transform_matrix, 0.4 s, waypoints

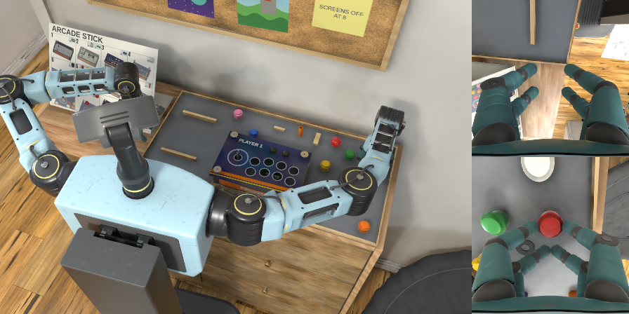R 522 -537 47, 0 0 -100, -28 -96 0, 28, tips 19 -22 131, 19 22 131, -19 8 127, -19 -8 127. L 384 177 161, 0 0 -100, -100 0 0, 34, tips 18 25 131, 19 -25 131, -19 -25 131, -19 25 131. Base. Camera -392 -354 1227, 57 17 -81, 26 -96 -1
right matrix: 0.959 -0.283 0.004 0.522 -0.283 -0.959 -0.004 -0.537 0.005 0.002 -1.000 0.047; gripper: 0.028; thumb: 0.019 -0.022 0.131; index: 0.019 0.022 0.131; middle: -0.019 0.008 0.127; ring: -0.019 -0.008 0.127
left matrix: 0.001 -1.000 -0.001 0.384 -1.000 -0.001 -0.001 0.177 0.001 0.001 -1.000 0.161; gripper: 0.034; thumb: 0.018 0.025 0.131; index: 0.019 -0.025 0.131; middle: -0.019 -0.025 0.131; ring: -0.019 0.025 0.131
base: 0.000 0.000 0.000

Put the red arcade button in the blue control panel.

right matrix: 0.980 0.201 0.005 0.478 0.201 -0.980 -0.001 -0.402 0.004 0.002 -1.000 0.122; gripper: 0.014; thumb: 0.019 -0.013 0.128; index: 0.019 0.007 0.126; ring: -0.019 -0.007 0.127
left matrix: 0.001 -1.000 0.000 0.384 -1.000 -0.001 -0.002 0.178 0.002 0.000 -1.000 0.161
